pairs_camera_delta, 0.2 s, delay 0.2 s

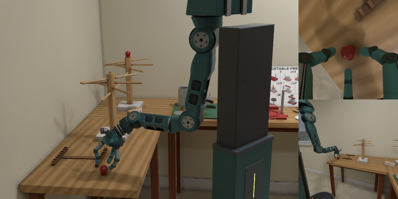R -198 290 1677, -31 93 19, 93 25 28, 58, tips 0 -38 153, 32 19 152, -32 19 153. Base. Camera 778, -3 -96 -27

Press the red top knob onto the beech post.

position x=-9 y=+25 z=+5 thumb thumb_x=+0 thumb_y=+0 thumb_z=+0 index index_x=+0 index_y=+0 index_z=+0 middle middle_x=+0 middle_y=+0 middle_z=+0 | base forward=+0 left=+0 turn_left=+0.0
